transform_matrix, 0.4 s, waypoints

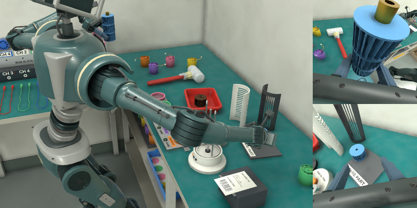R 562 -449 94, 74 37 -55, 45 -89 0, 76. L 348 359 308, 50 -67 -54, -80 -60 0, 56. Base. Camera -340 -1098 871, 47 72 -52, 83 -56 -2
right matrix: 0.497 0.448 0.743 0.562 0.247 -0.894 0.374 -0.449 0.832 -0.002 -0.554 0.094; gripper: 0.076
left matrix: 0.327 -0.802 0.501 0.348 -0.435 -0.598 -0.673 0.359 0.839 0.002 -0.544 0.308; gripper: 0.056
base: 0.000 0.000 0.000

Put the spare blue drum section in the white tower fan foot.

right matrix: 0.496 0.449 0.743 0.613 0.255 -0.893 0.370 -0.393 0.830 0.005 -0.558 0.056
left matrix: 0.326 -0.802 0.501 0.348 -0.435 -0.598 -0.673 0.359 0.839 0.002 -0.544 0.308; gripper: 0.051
